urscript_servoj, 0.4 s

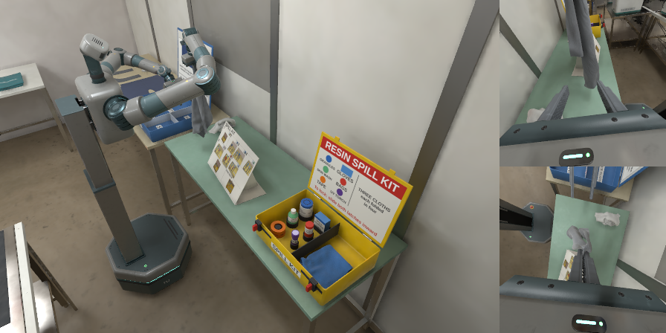R joints 111 32 -78 106 -69 97 -13, 542 -95 1363, 9 14 -99, 100 1 9, 3. L joints 90 62 -103 121 -55 30 -51, 529 118 1154, 11 -84 -53, -99 -13 0, 70. Torso joints 854. Base. Camera -166 -1659 2094, 43 65 -63, 82 -57 -4
servoj([1.9394, 0.5610, -1.3648, 1.8431, -1.2115, 1.6978, -0.2261]) # right
rq_move(249) # right
servoj([1.5677, 1.0786, -1.7930, 2.1057, -0.9590, 0.5194, -0.8865]) # left
rq_move(115) # left
set_torso([0.854])
set_base([0.000, 0.000, 0.0000])

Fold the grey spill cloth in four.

rq_move(243) # right
set_base([0.000, 0.000, 0.0001])
